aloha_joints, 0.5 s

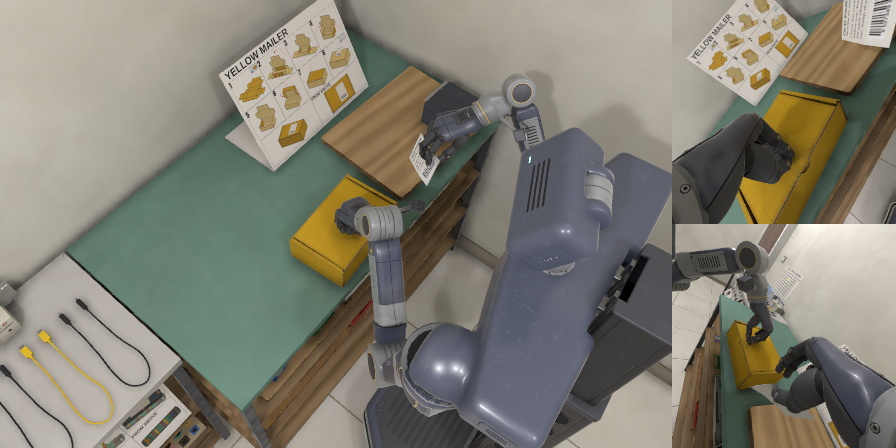R joints 84 38 -39 113 95 -104 -42, 361 -289 980, 22 31 -92, 55 74 38, 21, tips 15 28 124, 24 64 125, 6 64 125, -10 40 66, -21 39 59. L joints -34 28 -10 104 -4 -94 13, 424 -83 871, 1 -1 -100, -87 50 -1, 0, tips 13 -40 122, 22 -48 125, 4 -49 125, -12 -51 122, -27 -53 109. Torso joints 520. Base. Camera 47 529 2039, 31 -43 -85, -81 -59 0
[-0.586, 0.483, -0.175, 1.812, -0.071, -1.644, 0.219, 0.00, 0.013, -0.040, 0.122, 0.022, -0.048, 0.125, 0.004, -0.049, 0.125, -0.012, -0.051, 0.122, -0.027, -0.053, 0.109, 1.467, 0.659, -0.686, 1.976, 1.664, -1.820, -0.725, 0.21, 0.015, 0.028, 0.124, 0.024, 0.064, 0.125, 0.006, 0.064, 0.125, -0.010, 0.040, 0.066, -0.021, 0.039, 0.059, 0.520, 0.000, 0.000, 0.000]

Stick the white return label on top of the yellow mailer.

[-0.604, 0.471, -0.183, 1.826, -0.090, -1.665, 0.256, 0.00, 0.014, -0.042, 0.122, 0.022, -0.051, 0.126, 0.004, -0.050, 0.125, -0.012, -0.051, 0.122, -0.028, -0.054, 0.109, 1.490, 0.687, -0.682, 1.993, 1.659, -1.835, -0.693, 0.21, 0.015, 0.028, 0.124, 0.024, 0.064, 0.126, 0.006, 0.064, 0.125, -0.010, 0.040, 0.066, -0.021, 0.039, 0.059, 0.520, 0.000, 0.000, 0.000]
